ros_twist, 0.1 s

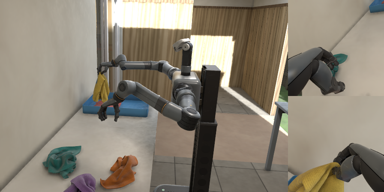R 729 -415 1134, 46 -1 -89, 89 -1 46, 0, tips 17 45 121, 24 58 125, 6 57 125, -13 51 121. L 475 354 1062, 0 0 -100, -97 26 0, 50, tips 17 -14 124, 27 -80 125, 6 -80 125, -16 -80 121. Base. Camera 187 1628 1605, 8 -95 -30, -100 -9 3

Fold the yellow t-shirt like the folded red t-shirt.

right_twist: {linear: {x: -0.061, y: 0.097, z: 0.015}, angular: {x: 0.03, y: 0.27, z: 0.04}}
right_gripper: {position: 0.000}
right_thumb: {thumb_x: 0.000, thumb_y: 0.000, thumb_z: 0.000}
right_index: {index_x: 0.000, index_y: 0.000, index_z: 0.000}
right_middle: {middle_x: 0.000, middle_y: 0.000, middle_z: 0.000}
right_ring: {ring_x: 0.000, ring_y: 0.000, ring_z: 0.000}
left_twist: {linear: {x: 0.000, y: 0.000, z: 0.000}, angular: {x: 0.00, y: 0.00, z: 0.00}}
left_gripper: {position: 0.050}
left_thumb: {thumb_x: 0.000, thumb_y: 0.000, thumb_z: 0.000}
left_index: {index_x: 0.000, index_y: 0.000, index_z: 0.000}
left_middle: {middle_x: 0.000, middle_y: 0.000, middle_z: 0.000}
left_ring: {ring_x: 0.000, ring_y: 0.000, ring_z: 0.000}
cmd_vel: {linear: {x: 0.000, y: 0.000}, angular: {z: 0.00}}
